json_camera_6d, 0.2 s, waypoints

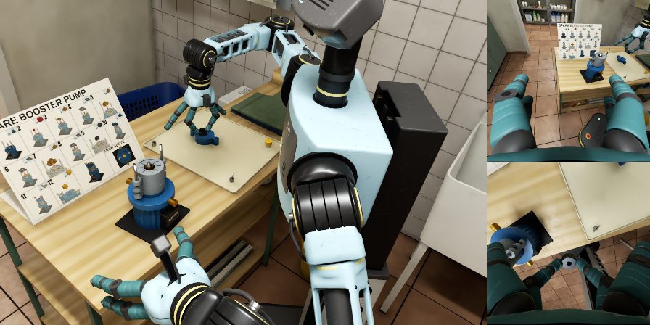R -131 -107 1157, -8 77 63, 84 -28 46, 112, tips 18 -92 116, 19 93 115, -19 18 131, -19 -17 130. L -142 152 576, -60 -14 79, 76 -42 50, 112, tips 19 66 131, 19 -66 131, -19 -66 131, -19 66 131. Base. Camera 1670, 8 -78 -62
{"right": {"position": [-0.131, -0.107, 1.157], "rotation": [-0.529, -0.567, 0.632, 0.845, -0.281, 0.456], "gripper": 0.112, "thumb": [0.018, -0.092, 0.116], "index": [0.019, 0.093, 0.115], "middle": [-0.019, 0.018, 0.131], "ring": [-0.019, -0.017, 0.130]}, "left": {"position": [-0.142, 0.152, 0.576], "rotation": [-0.264, -0.896, -0.356, 0.759, -0.421, 0.497], "gripper": 0.112, "thumb": [0.019, 0.066, 0.131], "index": [0.019, -0.066, 0.131], "middle": [-0.019, -0.066, 0.131], "ring": [-0.019, 0.066, 0.131]}, "base": [0.000, 0.000, 0.000]}

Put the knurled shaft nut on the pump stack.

{"right": {"position": [-0.144, -0.105, 1.130], "rotation": [-0.855, -0.372, 0.360, 0.512, -0.502, 0.697], "gripper": 0.112, "thumb": [0.018, -0.092, 0.115], "index": [0.019, 0.093, 0.114], "middle": [-0.019, 0.002, 0.125], "ring": [-0.019, -0.003, 0.124]}, "left": {"position": [-0.142, 0.152, 0.576], "rotation": [-0.263, -0.897, -0.356, 0.759, -0.420, 0.497], "gripper": 0.112, "thumb": [0.019, 0.066, 0.131], "index": [0.019, -0.066, 0.131], "middle": [-0.019, -0.066, 0.131], "ring": [-0.019, 0.066, 0.131]}, "base": [0.000, 0.000, 0.000]}
